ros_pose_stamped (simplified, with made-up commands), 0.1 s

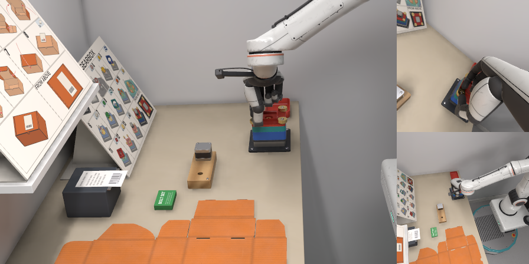R 508 -209 882, 2 -4 -100, 10 -99 5, 7, tips 23 45 154, 25 85 156, 9 62 101, -14 58 89, -30 56 81. Base. Camera 423 1433 1677, 13 -89 -44, -99 -11 -9
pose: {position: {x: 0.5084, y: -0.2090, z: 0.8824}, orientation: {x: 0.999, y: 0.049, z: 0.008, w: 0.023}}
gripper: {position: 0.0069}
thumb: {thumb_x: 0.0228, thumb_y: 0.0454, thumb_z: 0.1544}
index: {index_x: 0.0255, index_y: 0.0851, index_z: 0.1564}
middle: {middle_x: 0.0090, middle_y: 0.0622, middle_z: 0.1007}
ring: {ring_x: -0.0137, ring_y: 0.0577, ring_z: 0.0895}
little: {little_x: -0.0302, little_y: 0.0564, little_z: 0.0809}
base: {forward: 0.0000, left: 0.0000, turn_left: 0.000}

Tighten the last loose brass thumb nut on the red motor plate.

pose: {position: {x: 0.5078, y: -0.2078, z: 0.8809}, orientation: {x: 0.996, y: -0.087, z: -0.002, w: 0.024}}
gripper: {position: 0.0000}
thumb: {thumb_x: 0.0255, thumb_y: 0.0513, thumb_z: 0.1527}
index: {index_x: 0.0262, index_y: 0.0788, index_z: 0.1545}
middle: {middle_x: 0.0090, middle_y: 0.0622, middle_z: 0.0987}
ring: {ring_x: -0.0137, ring_y: 0.0578, ring_z: 0.0885}
little: {little_x: -0.0299, little_y: 0.0564, little_z: 0.0794}
